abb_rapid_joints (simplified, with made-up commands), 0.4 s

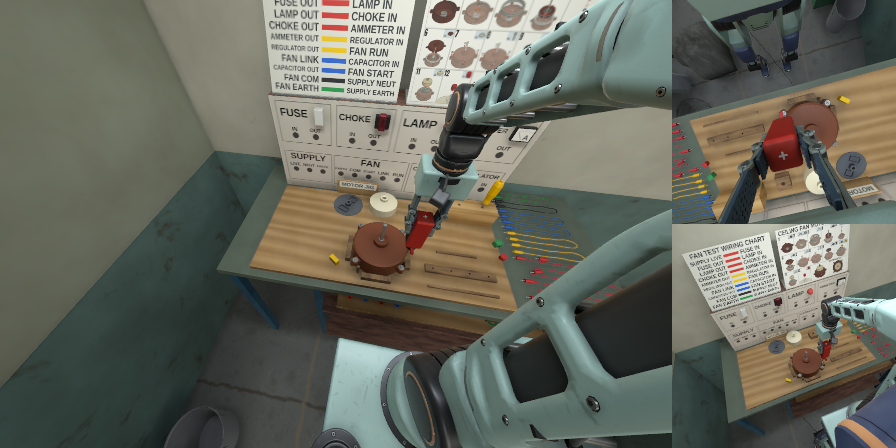R joints -20 -1 -18 123 0 58 1, 370 9 287, -1 0 -100, -2 100 0, 41. Torso joints 452. Base. Camera -5 149 722, 61 12 -78, 19 -98 0
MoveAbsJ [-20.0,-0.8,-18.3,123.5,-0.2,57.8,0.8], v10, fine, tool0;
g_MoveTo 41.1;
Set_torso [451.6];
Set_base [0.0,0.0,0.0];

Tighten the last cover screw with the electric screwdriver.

MoveAbsJ [-19.6,-0.5,-18.6,124.3,-0.6,56.5,0.4], v30, fine, tool0;
g_MoveTo 31.4;
Set_base [-0.1,0.2,0.0];
